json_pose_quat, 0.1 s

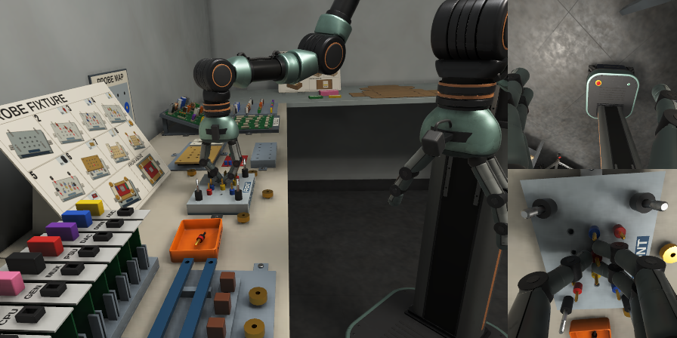R 539 -299 49, 0 0 -100, -73 68 0, 0, tips 0 -8 145, 12 8 146, -12 6 145. L 484 182 114, 0 0 -100, 0 -100 0, 126, tips 0 75 145, 12 -74 147, -12 -74 147. Base. Camera 941 364 348, -56 -75 -35, -79 61 -5
{"right": {"position": [0.539, -0.299, 0.049], "rotation": [0.001, -0.401, 0.916, 0.000], "gripper": 0.000, "thumb": [0.000, -0.008, 0.145], "index": [0.012, 0.008, 0.146], "middle": [-0.012, 0.006, 0.145]}, "left": {"position": [0.484, 0.182, 0.114], "rotation": [0.000, -1.000, 0.000, 0.001], "gripper": 0.126, "thumb": [0.000, 0.075, 0.145], "index": [0.012, -0.074, 0.147], "middle": [-0.012, -0.074, 0.147]}, "base": [0.000, 0.000, 0.000]}

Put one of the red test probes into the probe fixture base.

{"right": {"position": [0.539, -0.299, 0.042], "thumb": [0.000, -0.003, 0.142], "index": [0.012, 0.003, 0.145], "middle": [-0.012, 0.004, 0.145]}, "left": {"position": [0.484, 0.183, 0.114], "rotation": [0.000, -1.000, 0.000, 0.000]}}
